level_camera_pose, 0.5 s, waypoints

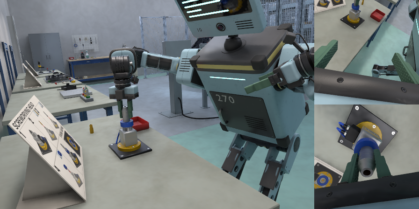R -149 279 982, 0 100 0, 95 0 -31, 29. L 288 136 721, -67 42 61, 64 -9 76, 110. Base. Camera 432, -2 24 97, 100 7 0
R463570495500600500595500469029 L572534430433542561564491576110 B500500500

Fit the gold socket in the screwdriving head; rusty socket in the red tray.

R462556496500600500595500469000
